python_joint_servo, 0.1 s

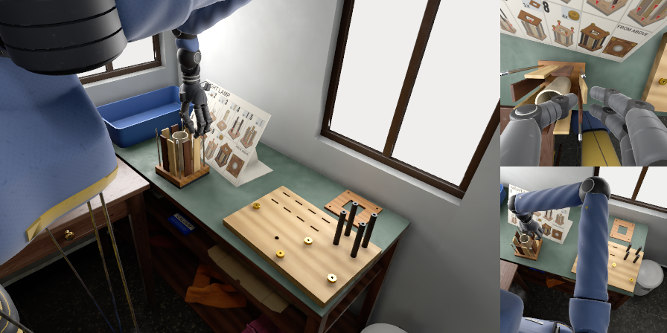R joints 97 2 -123 93 -60 5 -81, 691 115 972, -1 -6 -100, -13 -99 6, 18, tips 0 -21 176, 15 19 178, -15 19 178. Torso joints 912. Camera -178 -670 1611, 70 44 -56, 56 -83 5
arm.servo_j([1.688, 0.027, -2.151, 1.630, -1.053, 0.093, -1.419])
arm.gripper.move(0.018)
arm.move_thumb(0.000, -0.021, 0.176)
arm.move_index(0.015, 0.019, 0.178)
arm.move_middle(-0.015, 0.019, 0.178)
torso.move(0.912)

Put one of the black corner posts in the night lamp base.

arm.servo_j([1.706, 0.035, -2.140, 1.647, -1.063, 0.103, -1.413])
arm.gripper.move(0.025)
arm.move_thumb(0.000, -0.026, 0.176)
arm.move_index(0.015, 0.024, 0.178)
arm.move_middle(-0.015, 0.024, 0.178)
